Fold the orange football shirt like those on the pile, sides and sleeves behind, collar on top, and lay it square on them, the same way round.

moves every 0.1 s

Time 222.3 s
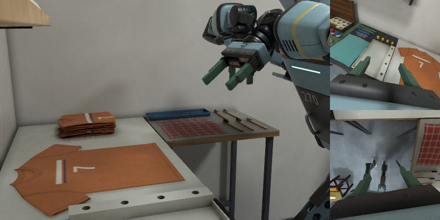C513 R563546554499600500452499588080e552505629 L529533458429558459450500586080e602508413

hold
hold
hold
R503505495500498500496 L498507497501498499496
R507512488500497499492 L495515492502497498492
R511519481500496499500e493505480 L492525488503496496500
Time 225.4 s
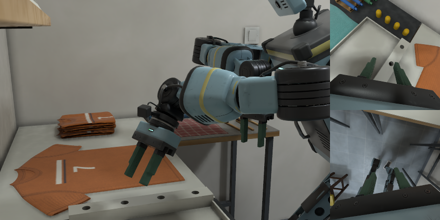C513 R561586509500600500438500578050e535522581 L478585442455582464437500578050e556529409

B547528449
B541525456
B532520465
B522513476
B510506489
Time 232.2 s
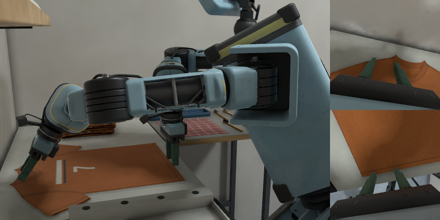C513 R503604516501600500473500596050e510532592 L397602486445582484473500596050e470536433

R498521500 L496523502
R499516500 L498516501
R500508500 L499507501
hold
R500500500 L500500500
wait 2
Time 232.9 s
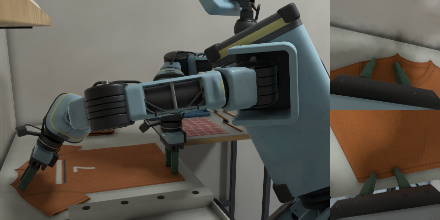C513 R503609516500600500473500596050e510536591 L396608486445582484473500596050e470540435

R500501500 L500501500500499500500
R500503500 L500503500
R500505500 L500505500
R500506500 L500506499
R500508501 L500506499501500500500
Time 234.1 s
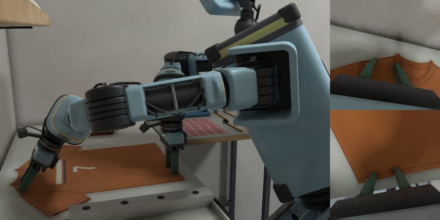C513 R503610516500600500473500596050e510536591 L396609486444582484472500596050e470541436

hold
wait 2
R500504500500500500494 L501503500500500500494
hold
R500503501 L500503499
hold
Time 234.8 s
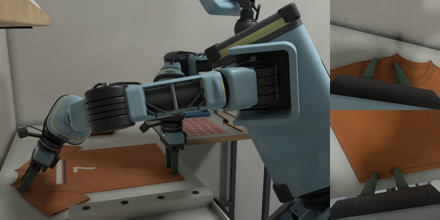C513 R503610516500600500473500596044e510536591 L396609486444581484472499596044e470541436

R500504501500500500495 L500503499500500499495
hold
L500503500
hold
R500503500500500499495 L500503500500500500495
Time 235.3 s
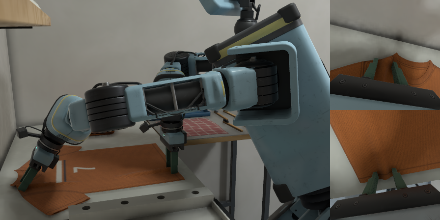C513 R503610516499600500473500596040e510536591 L396609486445582484472500596039e470541436

hold
R500504500500500500500
hold
R500503500500500500495 L500503499500500499495
hold
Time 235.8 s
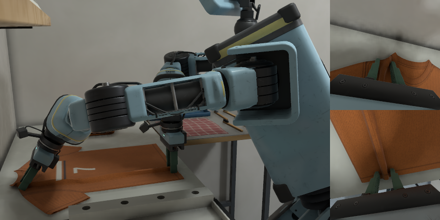C513 R503610516500600500473500596030e510536591 L396609486445582484472499596029e470541436

hold
hold
R500504501500500500494 L500503500500500500495
hold
hold
hold
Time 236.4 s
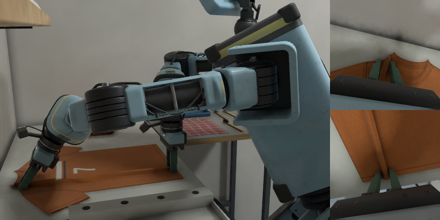C513 R503610516499600500473500596024e510536591 L396609486444582484472499596024e470541436

R500503500500500499495 L500503499500500499495
hold
R500504500500500500500
hold
R500503501500500500495 L500503500500500500495
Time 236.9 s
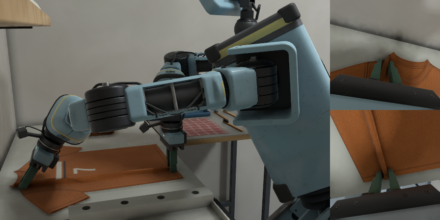C513 R503610516500600500473500596015e510536591 L396609486445582485472499596015e470541436

hold
hold
hold
R500504500500500500494 L500503499499500499494
hold
hold
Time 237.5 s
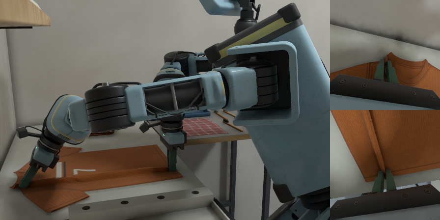C513 R503610516499600500473500596009e510536591 L396609486445582484472500596008e470541436

L500503499500500500500
R500503500500500500495 L500503499500500500495
hold
hold
hold
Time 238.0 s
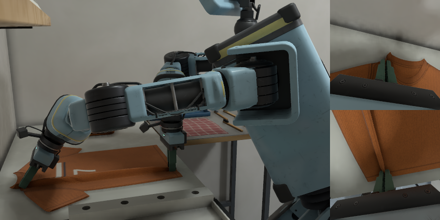C513 R503610516499600500473500596004e510536591 L396609486444582484472500596004e470542436

hold
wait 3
R500499501 L500498500
R500493502500500499500 L499492501
R499485504 L497484503e498489502
R499479506 L497479505
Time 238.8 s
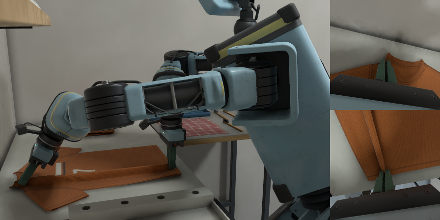C513 R503606517500600500473500596004e510534592 L396606487445582484472500596004e469539436

R498476507 L497476507
R498477508501500500500 L497476508501500500500
R497478510502500500500e503481508 L496478509
R497479512502501501500 L496479511502500500500
R496479512502501501500 L496479513503500501500
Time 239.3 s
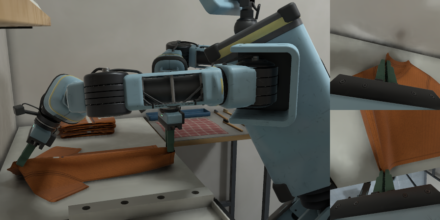C513 R501594522499600502473498596004e512525597 L394593491445582486472498596004e469534438

R497481513502500500500 L496482513
R496480514502500500500 L495480514502500501500
R495481515502500500500 L496480515503500501500
R495482516503500501500 L496481515
R495482516503500501500 L495482516502500501500
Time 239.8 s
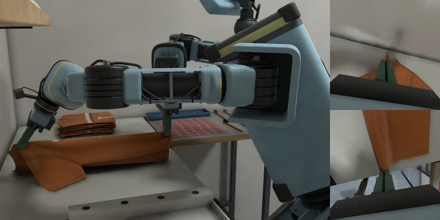C513 R499584530498600506473494596004e514519602 L392583499444582489472494596004e468530443

R495482516503500500500 L495482517502500501500
R495483517502500500500 L495483517502500501500
R495484518502500501500 L494484518503500502500e499491514
R495485518503500501500 L494485518
R494485519 L494484519502500502500
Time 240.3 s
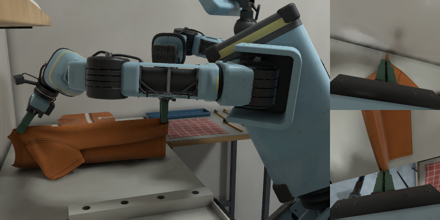C513 R497574539497599510473489596004e518514608 L389574508442581492472489595004e467526452

R494485519502500500500 L494485519502500502500
R494487520502500501500 L494486519502500503500
R494487520502500501500 L494487520
R494488520502500500500e509491511 L494487521501500502500
R494488521502500500500 L494488521502500502500
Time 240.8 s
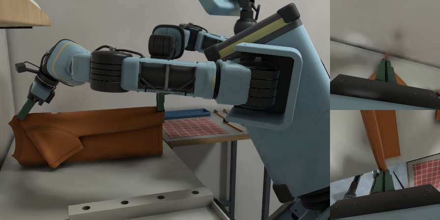C513 R493567550496599514473486595004e523510615 L386566519439579494472486595004e467524463

R494489521502500501500 L494488521502500502500
R494490520502500501500 L494489520501500502500
R495492517502500501500 L495492517501500502500
R496494512 L496495512
R498497506501500500500 L498497506501500501500
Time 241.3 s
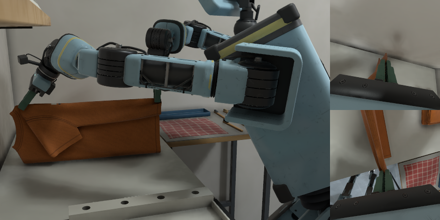C513 R491562559495599516473483595004e527508621 L383561529437578496473483595004e469523474

hold
hold
hold
hold
hold
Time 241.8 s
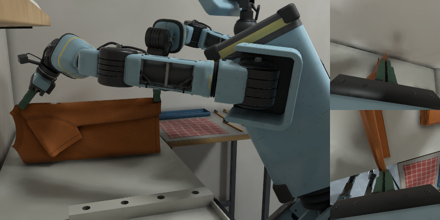C513 R491562560495598517473482595004e527507621 L383561529437577497473482595004e470523474

hold
hold
hold
hold
hold
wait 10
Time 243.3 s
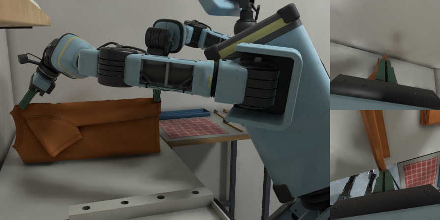C513 R491562560495598517473482595004e527508621 L383561529437577497473482595004e470523474

Re498507501
Re495517501
R500500500e494522501
Re493524500
Re493524498
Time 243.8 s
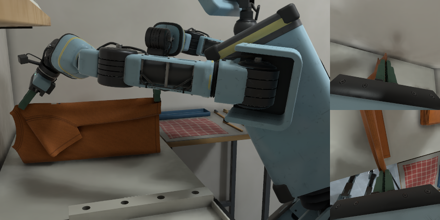C513 R491562560495598517473483595004e525516621 L383561529437577497473482595004e470524474

R501501496501500500500e493521496 L501500497
R502502492e492518493 L502503492502500500500
R504504487502500500500e491509488 L503504487503500500500
R505504482503500501500 L504505482505500500500
R506507481503500501500 L506507480505500500500
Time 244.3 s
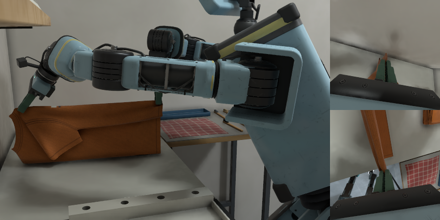C513 R492564554494598520474479594004e521522616 L385563523437577500473477593004e468524465

R506507481502500501500 L506507480505501501500
R506508481502500501500 L506507482505501501500e499500468
R506508481502500500500 L505508482506500500500e501501469
R505509482502500500500 L505508482506500500500
R505510483502500501500 L505511482505500500500
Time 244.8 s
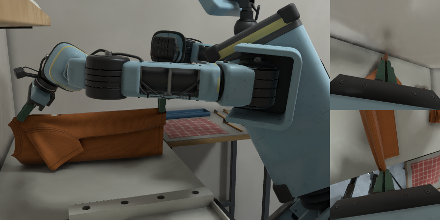C513 R495568544493597524474476593004e516523607 L388568513436576508474468591004e467526447

R505510483502500501500 L505510483505500501500
R506511483502500500500 L505512483505501500500
R505513484502500500500 L505514484504501500500
R504514485502500501500 L504515485503500500500
R504515486 L504516486503500500500
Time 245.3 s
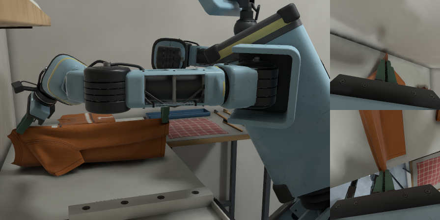C513 R498575535492596527474472592004e512526598 L390575504436575514474461589004e469530435

R505516486501500500500 L504515486503500500500
R505516486 L504516486503500501500
R504516486 L504517486
R504517487 L504517487502501500500
R504517487501500500500 L504516487e505504487
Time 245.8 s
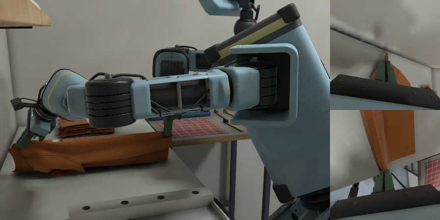C513 R500584527492596528474471592004e510531590 L393583497435574518475457587004e472536426

R504517487 L504516486501500500500
R504517487 L504517487
R504517487 L504518487
R504517487 L503517487
R504517487 L504517486
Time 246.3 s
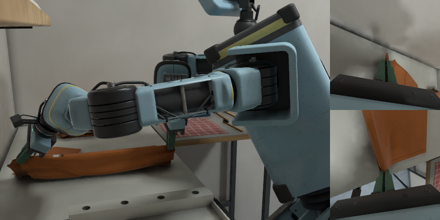C513 R502593520493595529474470592004e509536583 L394593490435574518475457587004e475539420

R504516486499499500500 L504516486
R504516486 L504516486
R505516486498500500500 L504516486
R505515485 L505516485e506502490
R505515484498500499500 L505515484
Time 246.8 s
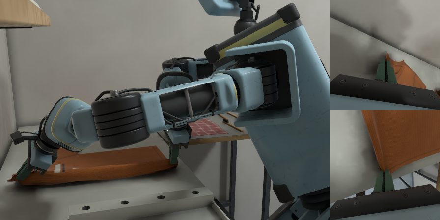C513 R504602512493596526474473593004e509541576 L397601482435574518475457587004e478542414

R505514483498500499500 L505514483
R505513484498500500500 L505514483
R504511486 L504511486
R503508489499500500500e502510491 L503507490
R502504493e502509496 L502504494
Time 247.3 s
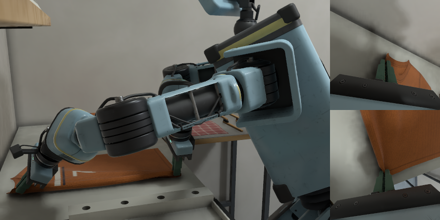C513 R506608505493597524474475593004e510546569 L399607474435574518475457587004e482543409

hold
hold
hold
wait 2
R501500499499500499510 L500499499499500500510
R501499498498500499514 L500499497498500499514
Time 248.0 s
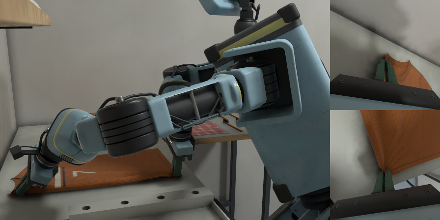C513 R506608504494597523474476593010e510547569 L399607474435574517475458587012e482543409

R501499496497500499500 L501499496497500499500
R501499495496500499506 L502498495496500499506
R502498494496500499500 L502497494495500499500
R502498494496500499506 L501497495495500499506
R502498494496500499500 L501497495495500499500
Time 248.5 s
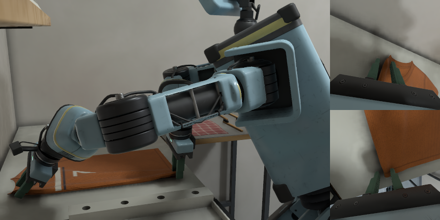C513 R507607502495599516473483595030e510548570 L400606471437577512474465590030e482542409

R501498495497500499500 L502498495496500498500
R501498496497500499500 L501498496497500499500
R501498497 L501498497497500499500
R501499498499500500500
L500499500
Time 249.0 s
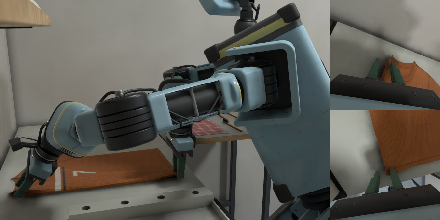C513 R508606500496599512473487595030e510548571 L401605470438578507474471592030e481541409

R500500500
hold
R500499500500500500503 L500499500500500500503
R500492501499500500500 L500492500498500500500
R499484502498500499500 L499484502495500499500
R497476508496500499500 L497476508492500497500
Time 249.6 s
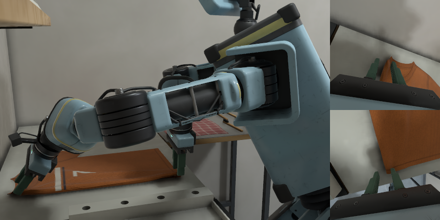C513 R508603500497599510473489596033e510547572 L400601470439579505473474593033e481539409

R495473515495500498505 L496472515489500496505e485484522
R493478524495500498500 L494477525490500497500e481485532
R490485531496500499500 L491485532492499498500
R489490534497500499500 L490491535494499499500
R488494535497500499505 L491494536495500499505
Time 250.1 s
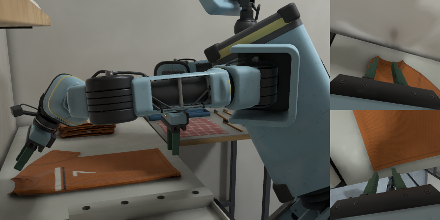C513 R503592514499600502473498596038e511543590 L397591483443582492472490596038e472534426

R488497535498500499500 L490497536496500499500
R488500536499500499500 L490500537496500499500
R488504536 L490504537497500499500
R488507536500500500505 L489507536497500499505e495503545
R489510535 L490511534e497505545
